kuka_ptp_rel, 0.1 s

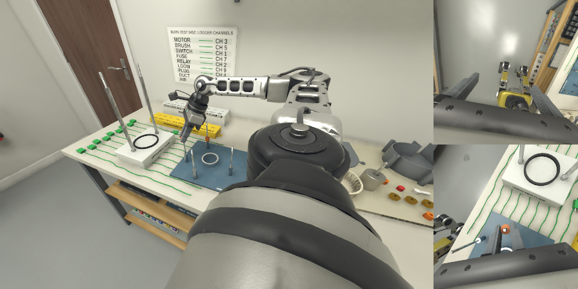R joints 86 98 -91 99 -71 64 -44, 389 -470 140, 36 30 -88, 65 -76 0, 18. L joints 156 40 -110 103 -37 104 -119, 299 164 442, 0 0 -100, 0 -100 0, 110. Torso joints 396. Base. Head -66 38. Camera 75 -79 482, 32 -72 -61, -91 -41 0

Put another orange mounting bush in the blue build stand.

R: PTP_REL {A1 -1.30, A2 -0.48, A3 -1.38, A4 -0.48, A5 0.32, A6 -2.51, A7 -1.03}
R: GRIP(0.2)
